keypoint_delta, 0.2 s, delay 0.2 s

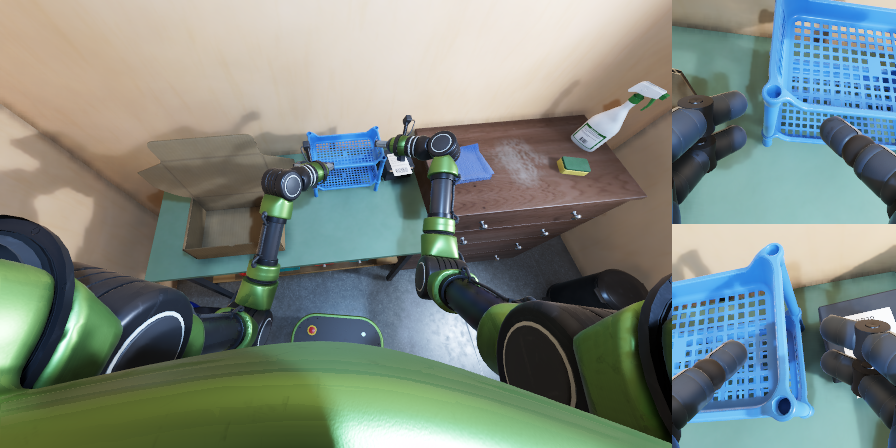R 181 650 626, -18 66 73, 98 14 11, 44, tips 0 -31 146, 12 30 146, -12 30 146. L -72 638 518, -6 67 74, 99 -4 11, 44, tips 0 31 145, 12 -30 147, -12 -30 147. Base. Camera 1661, 0 90 44, 100 0 0

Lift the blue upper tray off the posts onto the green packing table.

R484508517494499499503501501t500501501i500500500m500500500 L516520595464513496458481494t500500500i500500500m500500500 B500500500
